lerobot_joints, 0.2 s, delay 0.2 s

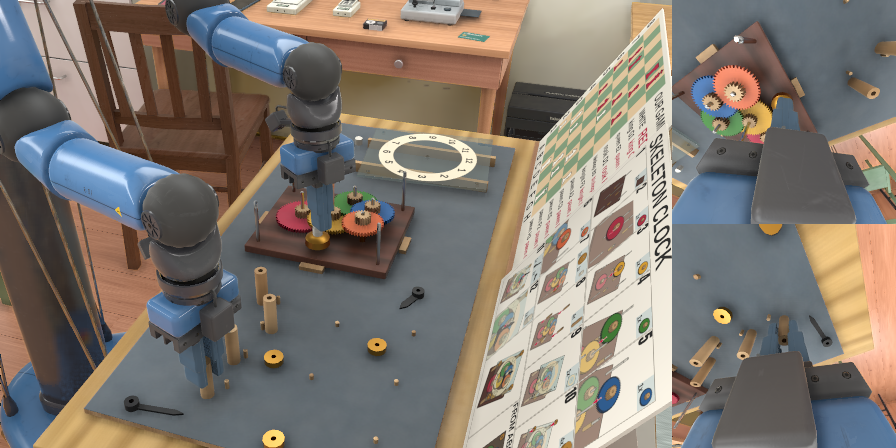R joints 25 14 85 -1 -99 -5, 476 -415 52, 0 0 -100, -34 -94 0, 15. L joints -35 29 66 1 -91 -4, 519 -116 83, 6 -6 -100, -64 -77 1, 0. Torso joints 801. Base. Camera 822 -965 685, -26 79 -56, 95 31 0
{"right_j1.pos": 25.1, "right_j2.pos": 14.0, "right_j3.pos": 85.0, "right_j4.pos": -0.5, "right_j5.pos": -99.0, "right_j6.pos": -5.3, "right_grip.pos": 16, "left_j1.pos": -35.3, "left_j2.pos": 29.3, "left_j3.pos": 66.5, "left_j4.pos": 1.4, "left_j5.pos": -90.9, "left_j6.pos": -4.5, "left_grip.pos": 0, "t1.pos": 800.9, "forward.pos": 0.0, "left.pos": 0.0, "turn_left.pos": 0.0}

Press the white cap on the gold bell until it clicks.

{"right_j1.pos": 25.1, "right_j2.pos": 14.1, "right_j3.pos": 84.9, "right_j4.pos": -0.5, "right_j5.pos": -98.8, "right_j6.pos": -5.3, "right_grip.pos": 0, "left_j1.pos": -35.3, "left_j2.pos": 29.4, "left_j3.pos": 64.9, "left_j4.pos": 1.4, "left_j5.pos": -89.4, "left_j6.pos": -4.5, "left_grip.pos": 0, "t1.pos": 800.9, "forward.pos": -0.2, "left.pos": 0.0, "turn_left.pos": 0.0}
